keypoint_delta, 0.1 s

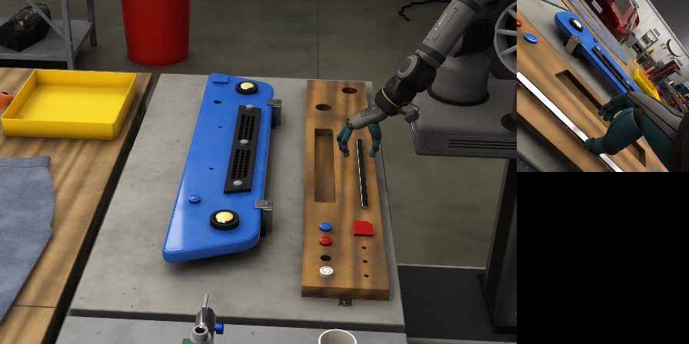R 238 916 1666, -1 100 0, -100 -1 6, 43, tips 12 12 104, 18 67 105, 3 68 105. Base. Camera 969, 1 50 86, 100 -2 0

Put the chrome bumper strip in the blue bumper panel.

R509516492506500499497500499t500501500i500500500m500500500 B500500500
